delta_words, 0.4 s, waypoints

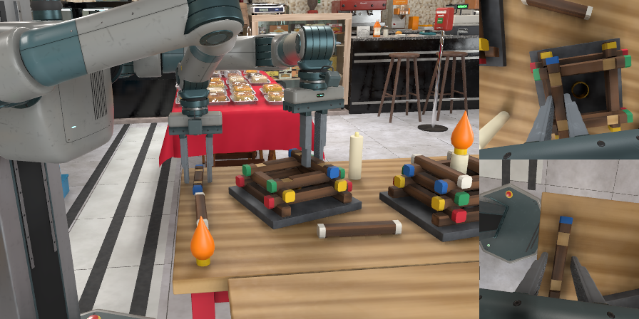R -114 397 1118, 0 100 0, 100 0 5, 46. L 158 323 1009, 0 100 0, -90 0 -43, 21. Base. Camera 1213, -1 30 95, 100 2 0

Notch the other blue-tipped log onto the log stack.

R right 1 tipaway 0 close 46 L right 0 tipaway 0 open 25 B500500500
